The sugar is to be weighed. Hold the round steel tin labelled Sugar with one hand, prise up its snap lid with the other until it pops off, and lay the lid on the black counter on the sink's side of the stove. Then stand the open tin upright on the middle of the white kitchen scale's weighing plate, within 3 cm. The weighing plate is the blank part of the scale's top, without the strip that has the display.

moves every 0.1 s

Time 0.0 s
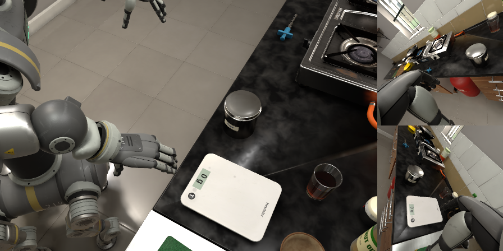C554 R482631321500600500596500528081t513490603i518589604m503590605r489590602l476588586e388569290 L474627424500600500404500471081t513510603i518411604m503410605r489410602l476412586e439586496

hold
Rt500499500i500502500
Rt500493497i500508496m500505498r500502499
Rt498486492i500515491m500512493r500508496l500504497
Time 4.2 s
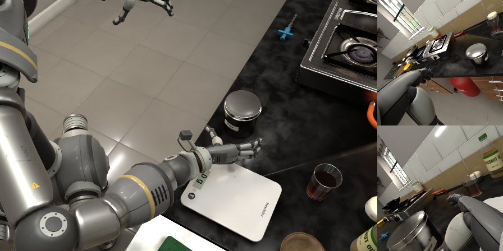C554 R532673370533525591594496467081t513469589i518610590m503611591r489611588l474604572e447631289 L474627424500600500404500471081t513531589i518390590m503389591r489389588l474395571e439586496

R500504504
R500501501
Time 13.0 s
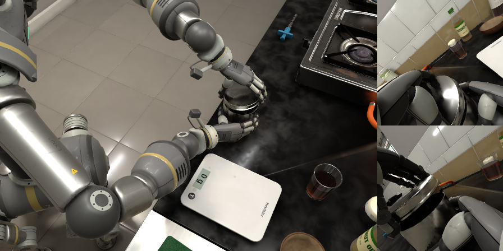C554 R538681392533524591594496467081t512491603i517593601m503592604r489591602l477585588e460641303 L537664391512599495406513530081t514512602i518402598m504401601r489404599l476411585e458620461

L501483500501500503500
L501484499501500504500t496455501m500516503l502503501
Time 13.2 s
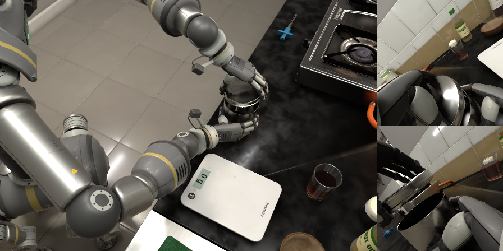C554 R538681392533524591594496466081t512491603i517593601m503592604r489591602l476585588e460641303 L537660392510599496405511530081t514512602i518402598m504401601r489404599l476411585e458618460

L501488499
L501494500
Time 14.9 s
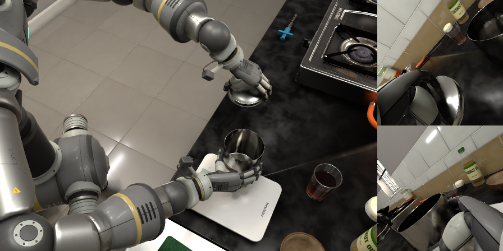C554 R534673348540524588591496459081t511492603i517593601m503592604r488591602l476587586e439625283 L541668396502599515405497530081t513512602i518403598m504401600r489404599l476411585e458619449

R496499464 L500547500e498525496
R497500469500502499500 L500542499e497528493
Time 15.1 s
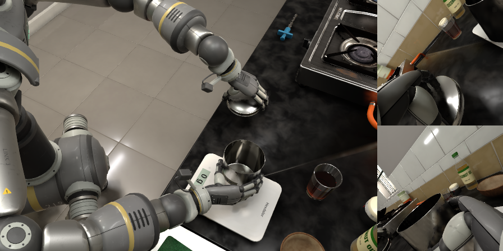C554 R533673340541524588591496458081t511492603i517592601m503592604r488590602l476588585e436623282 L541678396502599515405497530081t513512602i518403598m504401600r489404599l476411585e458625448

R498500475 L500536500i499517505m500514502l502503502e496525493
R498499481 L500530500
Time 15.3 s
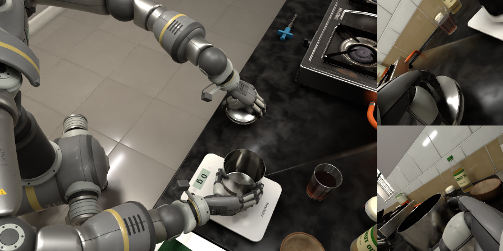C554 R533673334543524587590496457081t511492603i517592601m503592604r488590602l476588585e434622281 L541686396502599515405497530081t513512602i518403598m504401600r489404599l476411585e457630447

R498499487 L499523500
Rt504550496i500484504 L499517500r503512504l502505502
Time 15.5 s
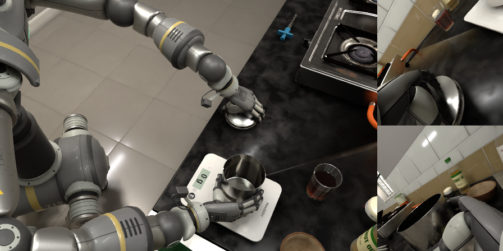C554 R532673331542524587590495457081t511492603i517592601m503592604r488590602l476588585e434621280 L540691396502599515405497530081t513512602i518403598m504401600r489404599l476410585e456633445

L500511501
hold
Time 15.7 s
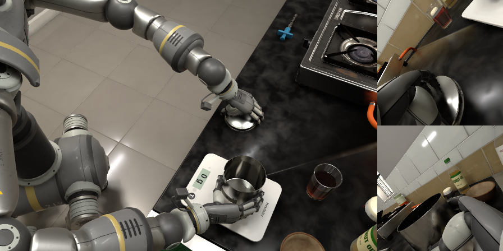C554 R532673331543524587590496457081t512492604i517593601m502592604r488590602l476588585e433621280 L541694396502599515405498530081t512512602i518403598m504401600r489404599l476411585e456635445

Lr502513504l502507503
Rt501549495r502486503
hold
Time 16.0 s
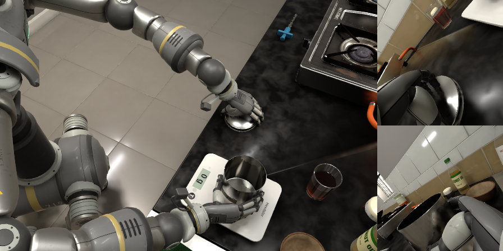C554 R532673331543524587590496457081t513493604i517594601m502592604r488591602l476588585e434621280 L541694396502599515405498530081t512512602i518403598m504401600r489404599l476411585e456635445

R500500500 L500501500t497476504i499508504m500507502r501507502l501503502
R500501499501500499500 Lt499500500i500500501m501500500r501500500l500499500
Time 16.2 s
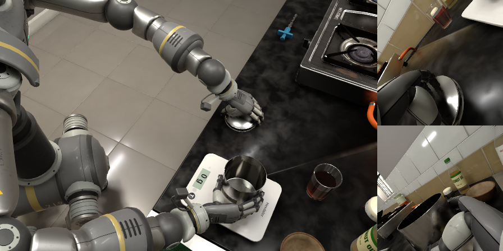C554 R532673331543524587590495457081t513493604i517594601m502593604r488591602l476588585e434621280 L541694396503599515405498530081t512513602i518401598m504400600r489403599l476411585e456635445

R500502499t499548495m502480501r502484503 Lt500501500i500500499m500499500r500499500
R499503499501500499500 Lt500500499i500501499m500500499r500499500l500499499
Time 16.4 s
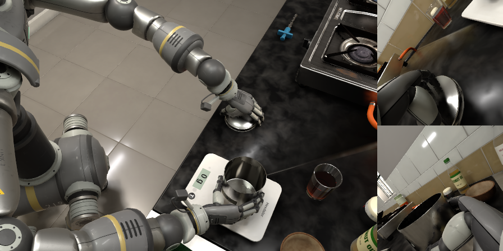C554 R532674331543523588590495457081t512493604i517594601m502593604r488591602l476588585e434622281 L541694396503599515405498530081t512516601i518401597m504399600r489402598l476410584e456635445

R499503500501500498500 Lt500499500i500500499m500499499r500499499l500499499
R499503500501500498500 Lt500499500m500499499l500498499
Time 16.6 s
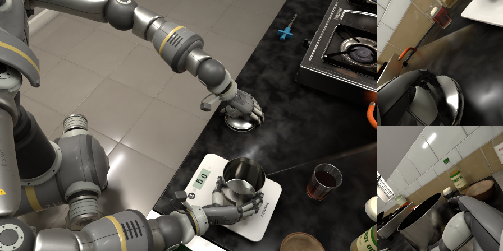C554 R532675331543521588590494457081t512493604i517594601m503593604r488591602l476588585e434622281 L541694396502599515405498530081t512516600i518400596m504399599r489402598l476409584e456635445

R499502499501500499500 L500494500t500503498i500494496m500495496r500495496l500495496
R499501499501500499500 L500483500t502512493i500490494m500491493r500492494l500491492
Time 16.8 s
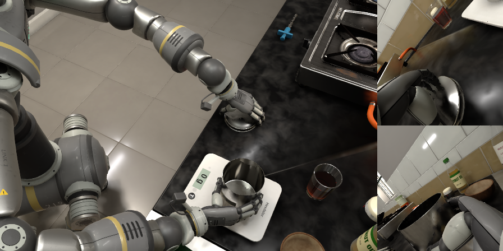C554 R532675331543520588590494457081t512493604i517594601m503593604r489591602l476588585e434623281 L541693396502599515405498530081t513517599i518397594m504396597r489399596l476407582e456635445

R500501499501500498500 L500470500t499512492i500491494m500494494r500492493l500492493
R499502500 L499461501t499508494i500495497m500498498
